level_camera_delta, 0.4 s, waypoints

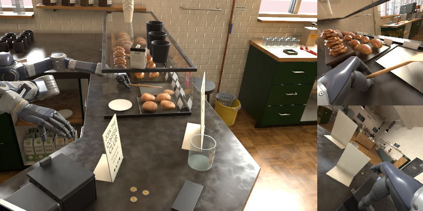R -317 548 744, 37 93 -5, 92 -38 -14, 96, tips 15 -12 123, 21 106 124, 4 106 125, -13 107 122, -28 104 102. L -153 733 1558, 53 85 3, -21 17 -96, 0, tips 14 -39 123, 18 -48 124, 7 -45 63, -10 -42 56, -22 -42 51. Camera 750, 3 49 87, 100 -5 0

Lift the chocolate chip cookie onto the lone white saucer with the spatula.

R500500500 L500500500t500502500i500498500m500500500r500500500l500500500
